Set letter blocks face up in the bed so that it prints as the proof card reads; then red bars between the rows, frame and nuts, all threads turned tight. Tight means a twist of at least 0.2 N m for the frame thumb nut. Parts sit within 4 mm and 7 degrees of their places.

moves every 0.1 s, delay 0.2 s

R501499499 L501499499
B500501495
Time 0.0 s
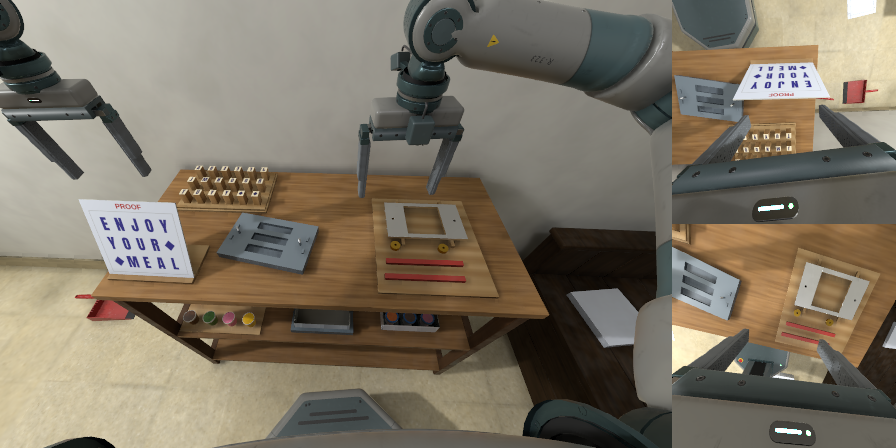C549 R529585347500600500600500506128e612530333 L382583359500600500400500493128e346529282

B501504481
B502509463
B502512449
B502513441
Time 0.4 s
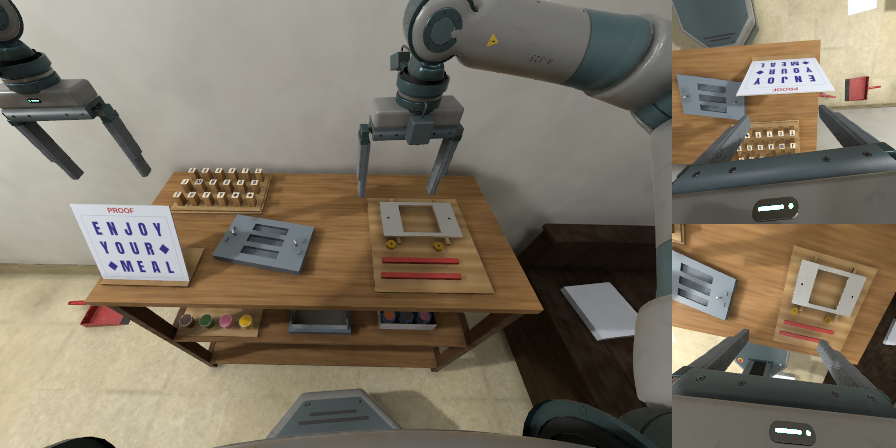C549 R529584347500600500600500506128e611530333 L382583359500600500400500493128e346529283

B503514439
B503513443
B502511453
B501507468
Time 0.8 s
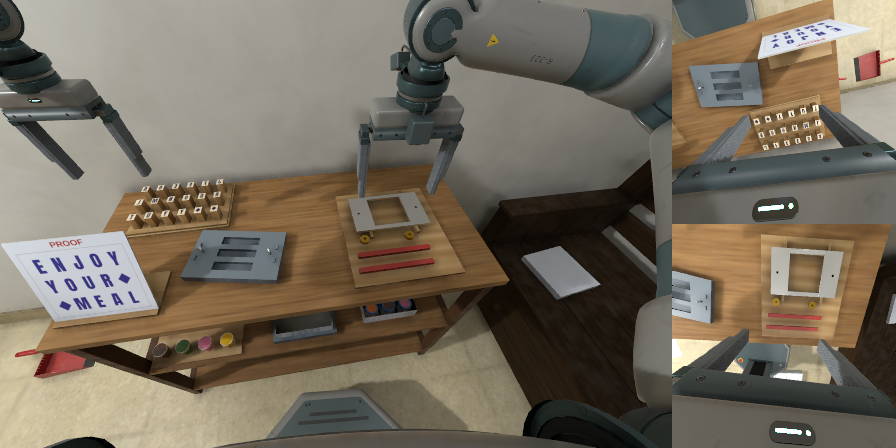C549 R529585347500600500600500506128e612530333 L382583359500600500400500493128e346529282

B500503486
L501498498
hold
hold
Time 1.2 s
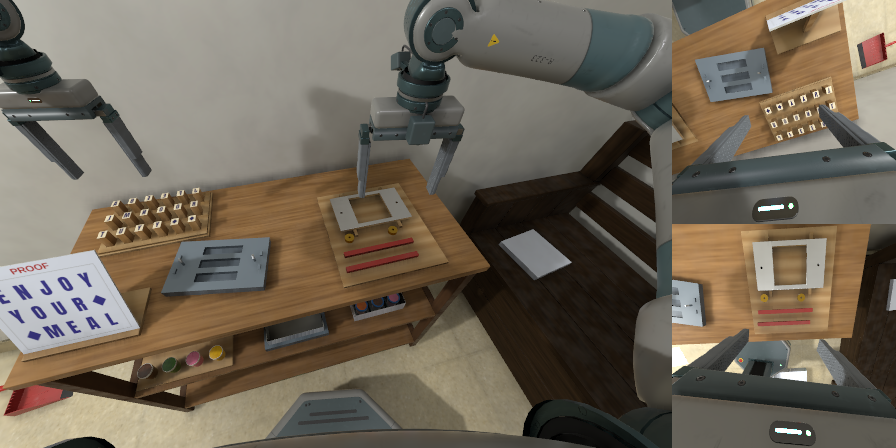C549 R529584347500600500600500506128e612530333 L382583358500600499400500493128e346529282

hold
R513497496500501500500 L498506508500509500489
R526494492500503500494 L494513516500519500477
R545489487500505500500 L491520524500528500500
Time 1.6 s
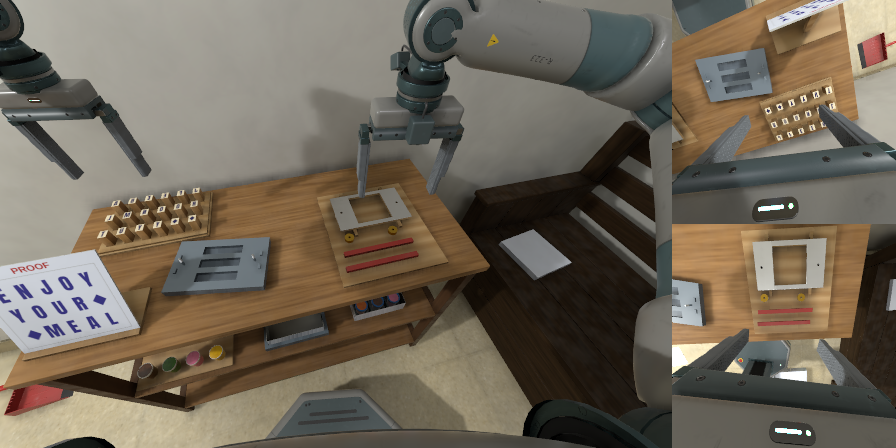C549 R529584347500600500600500506128e612530332 L382583359500600500400500496117e347529283

R559487483500506500494 L489523528500532500487
R569485480500507500500e556501455 L489524530501534500500
R573484478500507500496e558502448 L488525530501534501487
R575483477500507500500e556505444 L487525530501535501500
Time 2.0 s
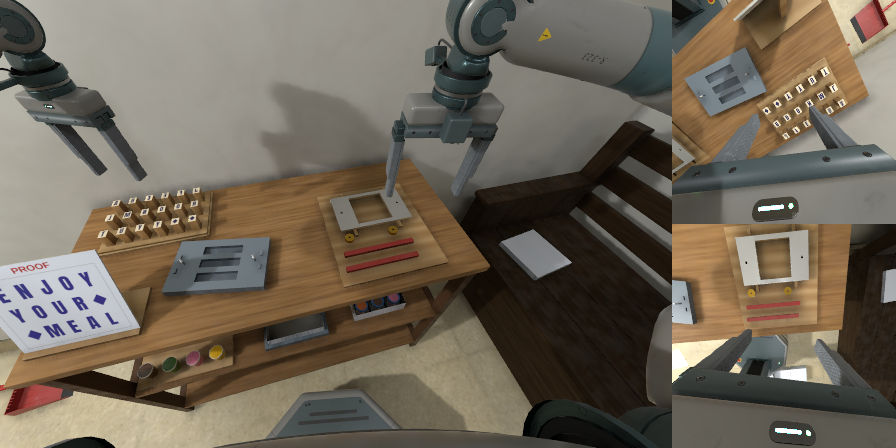C549 R546581343500600500600500500118e627530322 L378591368501600499404501529092e349532288

R575483478500507500496e552506441 L487525531501535501487
R575483478499508500500 L487525531501535501500
R575483478499508499496 L487526531501535500488
R575483478499508499500 L488526530501535500500e518510524
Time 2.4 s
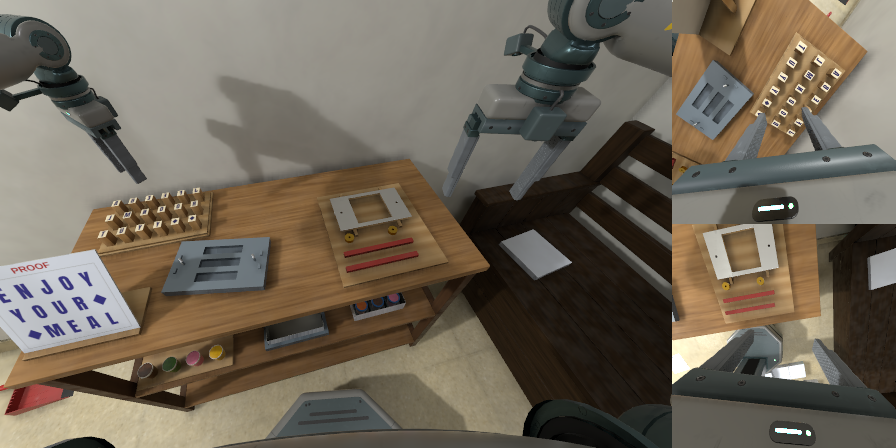C549 R570575336499600501600501492110e645532303 L374599378500600499423501563066e353536296

R574483478500508499496 L488527529501535500487
R572483478500508499500 L489528526501535501500
R569484479500507499500 L490530524501533501500
R558487483500506499500e516506456 L491537520501525501500
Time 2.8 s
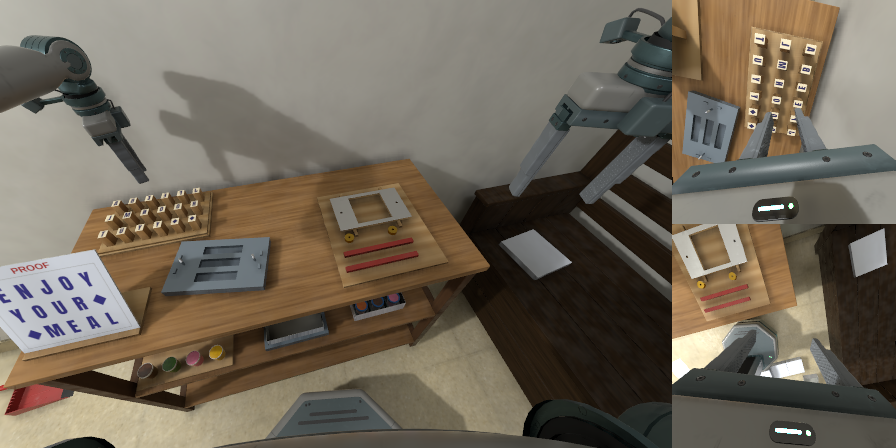C549 R594570330499600500599501483102e657536282 L370608388501600499453501588041e359540304

R544490487e511500465 L493543516501515500500
R526494492500503499500e506496478 L495543510
R513496495 L496538505
L498525502
